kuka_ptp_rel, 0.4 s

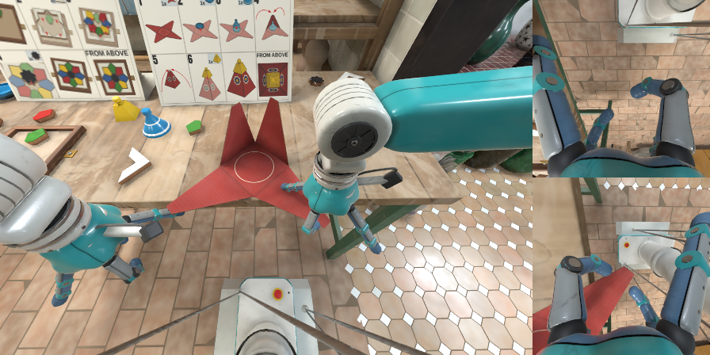R joints 46 27 -81 101 54 -89 -51, 284 -114 827, -11 -12 -99, -71 70 -1, 36, tips 0 -25 111, 96 0 109, 0 25 111, -101 0 103. L joints 41 53 -90 130 -140 77 -42, 217 228 844, 0 3 -100, -70 -71 -2, 36, tips 0 25 111, 96 0 109, 0 -24 111, -93 0 111. Torso joints 577. Base. Head 0 55. Camera 148 0 1161, 57 0 -82, 0 -100 0

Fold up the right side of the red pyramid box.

R: GRIP(36.3)
L: PTP_REL {A1 7.24, A2 -2.52, A3 5.09, A4 2.59, A5 11.16, A6 6.85, A7 1.53}
L: GRIP(35.3)
